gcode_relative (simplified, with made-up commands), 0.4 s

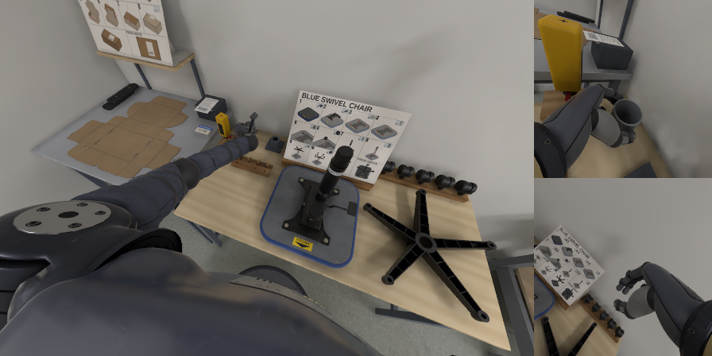R 510 -385 533, 32 11 -94, 88 32 34, 17, tips 15 31 124, 23 62 125, 6 63 125, -10 40 66, -21 39 60. L 751 362 102, 81 -9 -58, -11 -99 0, 53, tips 15 -13 124, 24 -80 125, 6 -82 125, -10 -40 63, -21 -39 56. Base. Head 21 57. Camera 116 25 728, 51 20 -84, 36 -93 0

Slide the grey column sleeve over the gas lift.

T1 G91 G1 X0.0 Y0.0 Z0.0 A0.0 B0.0 C0.0 S16.8
T2 G91 G1 X0.1 Y0.0 Z2.3 A0.0 B0.0 C0.0 S38.2
T2 M100 (thumb) 0.1 -1.3 0.0
T2 M100 (middle) 0.2 1.1 -1.1
T2 M100 (ring) 0.1 0.1 -2.2
T2 M100 (little) -0.7 -0.1 -2.2
